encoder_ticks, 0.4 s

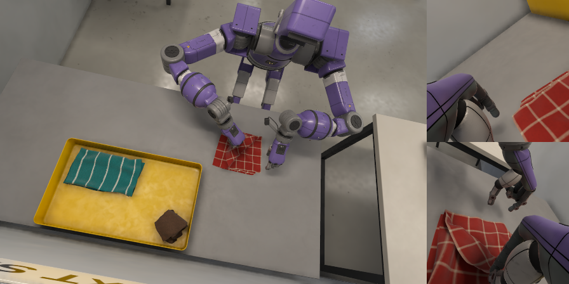R joints 118 56 -80 113 92 -58 -7, 505 -116 865, 0 0 -100, 47 88 0, 0, tips 14 40 124, 17 49 125, 6 45 63, -10 43 55. L joints 110 31 -72 113 45 -95 74, 553 51 860, 0 0 -100, -100 -3 0, 30, tips 14 -15 125, 15 -78 125, 6 -43 74, -10 -41 66. Torso joints 290. Base. Camera 939 -240 1882, -38 4 -93, -20 97 12
3386,2690,1135,3330,3096,1386,1967,0,14,40,124,17,49,125,6,45,63,-10,43,55,3294,2404,1228,3328,2560,965,2887,30,14,-15,125,15,-78,125,6,-43,74,-10,-41,66,290,0,0,2048

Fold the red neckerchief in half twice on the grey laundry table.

3386,2690,1135,3331,3095,1386,1968,1,18,63,114,22,26,113,6,44,63,-10,42,56,3247,2360,1193,3296,2498,973,2932,31,15,-15,125,15,-78,125,6,-43,74,-10,-41,67,290,0,0,2048
